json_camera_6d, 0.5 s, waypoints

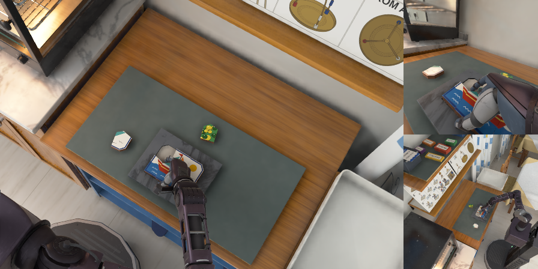R -112 111 1412, -54 19 82, 24 -90 37, 42, tips 12 3 105, 13 77 105, 6 38 53, -9 36 47, -18 35 42. Base. Camera 1402, 3 -37 -93
{"arm": {"position": [-0.112, 0.111, 1.412], "rotation": [-0.807, -0.396, -0.438, 0.242, -0.898, 0.366], "gripper": 0.042, "thumb": [0.012, 0.003, 0.105], "index": [0.013, 0.077, 0.105], "middle": [0.006, 0.038, 0.053], "ring": [-0.009, 0.036, 0.047], "little": [-0.018, 0.035, 0.042]}, "base": [0.000, 0.000, 0.000]}

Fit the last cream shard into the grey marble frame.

{"arm": {"position": [-0.142, 0.064, 1.390], "rotation": [-0.844, -0.089, -0.529, -0.129, -0.924, 0.360], "gripper": 0.038, "thumb": [0.013, 0.004, 0.105], "index": [0.013, 0.075, 0.105], "middle": [0.006, 0.036, 0.062], "ring": [-0.009, 0.034, 0.055], "little": [-0.017, 0.033, 0.050]}, "base": [0.000, 0.000, 0.000]}
